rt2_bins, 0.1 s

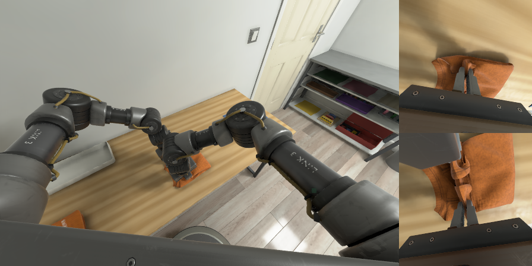R 419 98 43, 24 -1 -97, 65 -74 17, 7. L 497 168 42, 6 -17 -98, 65 -74 17, 7. Base. Head 5 50. Camera 127 7 707, 64 5 -77, 9 -100 0

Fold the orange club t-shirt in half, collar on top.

0 128 128 128 130 130 128 237 128 128 128 130 130 128 244 128 128 128 128 128
